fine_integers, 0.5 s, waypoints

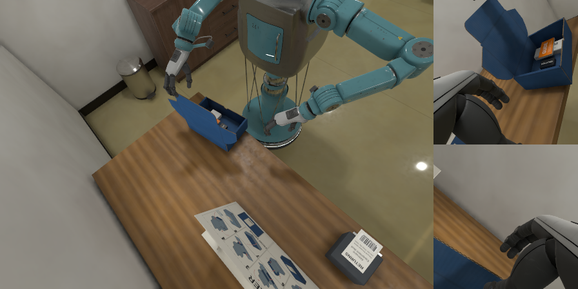R 606 -4 338, 20 15 -97, 98 3 21, 50, tips 15 14 125, 21 79 126, 4 80 126. L 431 325 171, 10 -9 -99, -76 64 -14, 70, tips 15 -4 124, 21 -90 126, 4 -89 125. Base. Camera 857 554 960, -24 -42 -88, -70 70 -14
60555,-389,33756,21231,22252,3842,5042,1548,1405,12455,2132,7923,12561,431,7969,12564,43147,32455,17115,-13021,27893,-1905,7037,1530,-430,12421,2143,-8985,12556,418,-8948,12532,0,0,0

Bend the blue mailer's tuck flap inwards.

60503,-230,33792,21214,22253,3854,5039,1553,1412,12457,2129,8028,12556,436,7994,12558,43082,32593,17088,-13021,27898,-1900,7070,1513,-432,12416,2132,-9036,12548,417,-8944,12537,1218,-2738,747
